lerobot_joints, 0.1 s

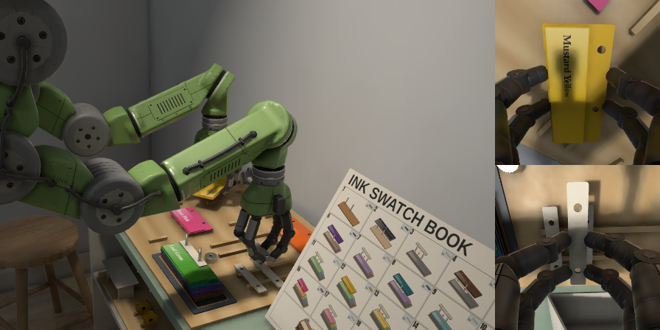R joints -3 -14 62 63 125 142 127, 492 -178 805, 1 1 -100, 100 0 1, 10, tips 19 -12 145, 18 14 146, -18 13 145, -18 -13 145. L joints -5 11 28 73 121 146 75, 546 159 792, 1 0 -100, -63 78 0, 52, tips 18 34 146, 18 -35 146, -18 -34 146, -18 34 146. Torso joints 647. Base. Camera -11 -978 1368, 46 80 -38, 88 -48 5
{"right_j1.pos": -2.6, "right_j2.pos": -13.5, "right_j3.pos": 61.5, "right_j4.pos": 62.7, "right_j5.pos": 124.6, "right_j6.pos": 142.3, "right_j7.pos": 126.8, "right_grip.pos": 8, "right_thumb_x.pos": 18.8, "right_thumb_y.pos": -12.3, "right_thumb_z.pos": 145.2, "right_index_x.pos": 18.4, "right_index_y.pos": 14.0, "right_index_z.pos": 145.5, "right_middle_x.pos": -18.4, "right_middle_y.pos": 13.3, "right_middle_z.pos": 145.0, "right_ring_x.pos": -18.4, "right_ring_y.pos": -13.1, "right_ring_z.pos": 145.2, "left_j1.pos": -4.8, "left_j2.pos": 11.4, "left_j3.pos": 28.3, "left_j4.pos": 72.6, "left_j5.pos": 121.2, "left_j6.pos": 146.2, "left_j7.pos": 75.1, "left_grip.pos": 42, "left_thumb_x.pos": 18.4, "left_thumb_y.pos": 33.8, "left_thumb_z.pos": 146.4, "left_index_x.pos": 18.4, "left_index_y.pos": -34.6, "left_index_z.pos": 146.4, "left_middle_x.pos": -18.4, "left_middle_y.pos": -34.5, "left_middle_z.pos": 146.3, "left_ring_x.pos": -18.4, "left_ring_y.pos": 34.0, "left_ring_z.pos": 146.4, "t1.pos": 646.7, "forward.pos": 0.0, "left.pos": 0.0, "turn_left.pos": 0.0}

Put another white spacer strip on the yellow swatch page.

{"right_j1.pos": 1.4, "right_j2.pos": -20.5, "right_j3.pos": 66.3, "right_j4.pos": 65.4, "right_j5.pos": 122.3, "right_j6.pos": 144.8, "right_j7.pos": 120.8, "right_grip.pos": 0, "right_thumb_x.pos": 18.7, "right_thumb_y.pos": 12.1, "right_thumb_z.pos": 132.2, "right_index_x.pos": 18.4, "right_index_y.pos": -21.3, "right_index_z.pos": 124.1, "right_middle_x.pos": -18.4, "right_middle_y.pos": -21.3, "right_middle_z.pos": 124.0, "right_ring_x.pos": -18.4, "right_ring_y.pos": 22.1, "right_ring_z.pos": 124.2, "left_j1.pos": -11.1, "left_j2.pos": 3.9, "left_j3.pos": 35.8, "left_j4.pos": 73.5, "left_j5.pos": 118.5, "left_j6.pos": 149.3, "left_j7.pos": 54.9, "left_grip.pos": 30, "left_thumb_x.pos": 18.4, "left_thumb_y.pos": 19.5, "left_thumb_z.pos": 143.6, "left_index_x.pos": 18.4, "left_index_y.pos": -13.3, "left_index_z.pos": 141.7, "left_middle_x.pos": -18.4, "left_middle_y.pos": -14.5, "left_middle_z.pos": 142.1, "left_ring_x.pos": -18.4, "left_ring_y.pos": 13.7, "left_ring_z.pos": 141.7, "t1.pos": 646.7, "forward.pos": 0.1, "left.pos": -0.1, "turn_left.pos": 0.0}
